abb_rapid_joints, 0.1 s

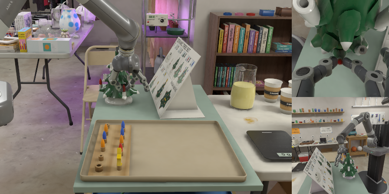R joints -8 28 -10 103 16 60 -37, 616 93 97, 5 34 -94, 100 -2 5, 8, tips 0 -17 176, 30 96 176, 0 14 178, -30 94 176. Torso joints 674. Base. Camera 193 -1164 555, 36 86 -36, 93 -38 2
MoveAbsJ [-8.2,28.3,-10.4,102.5,16.3,59.8,-37.2], vmax, fine, tool0;
g_MoveTo 7.9;
Set_thumb [0.0,-17.3,175.8];
Set_index [30.3,95.9,175.7];
Set_middle [0.0,13.9,178.1];
Set_ring [-30.3,94.5,176.3];
Set_torso [673.7];
Set_base [0.0,0.0,0.0];

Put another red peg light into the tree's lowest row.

MoveAbsJ [-8.2,28.5,-10.3,102.6,16.5,59.5,-37.3], vmax, fine, tool0;
g_MoveTo 0.0;
Set_thumb [0.0,-9.6,172.9];
Set_index [30.3,95.6,175.9];
Set_middle [0.0,1.9,173.0];
Set_ring [-30.3,94.8,176.1];
Set_base [-0.1,0.0,0.0];
